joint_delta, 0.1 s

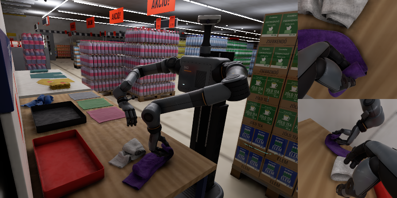R joints 35 71 -47 112 118 -41 -57, 508 -127 102, 6 33 -94, 18 92 34, 50, tips 17 13 123, 27 80 125, 6 80 125, -16 80 121. L joints 75 48 -90 94 94 -80 36, 481 140 56, -72 33 -61, -56 25 79, 8, tips 17 -30 124, 24 -55 125, 6 -54 125, -13 -48 121. Torso joints 669. Base. Camera 1026 654 537, -61 -74 -29, -78 63 4

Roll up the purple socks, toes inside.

R499500500500500500499501t500500500i500500500m500500500r500500500 L500474500461510484482492t500494499i500502499m500501500r500500500 B500500500
